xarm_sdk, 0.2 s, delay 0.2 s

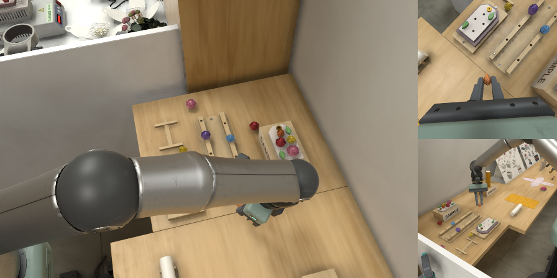R 72 -547 857, 30 30 -91, 71 -70 0, 17. Camera -297 -404 1684, 56 -11 -82, -23 -97 -4
arm.set_servo_cartesian([71.9, -546.6, 857.2, 179.8, -24.9, 45.7])
arm.set_gripper_position(132)

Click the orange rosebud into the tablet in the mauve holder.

arm.set_servo_cartesian([124.5, -496.4, 873.6, 182.3, 4.8, 43.6])
arm.set_gripper_position(63)
